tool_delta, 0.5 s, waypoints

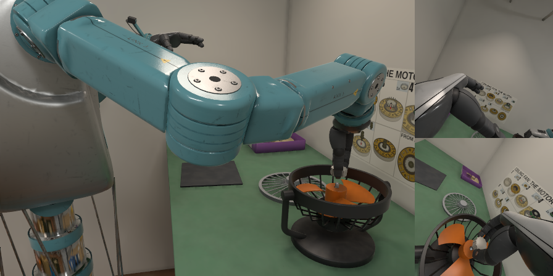R 270 252 582, 0 100 -1, 48 1 88, 24, tips 15 26 124, 23 66 125, 6 65 126. L -69 0 1007, 61 26 -75, -79 19 -58, 96, tips 15 12 123, 21 -106 124, 4 -106 125. Base. Camera 431, -1 30 96, 100 2 0

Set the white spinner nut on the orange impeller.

R501501500499499405485t501512497i499495499m500494498 L500500500
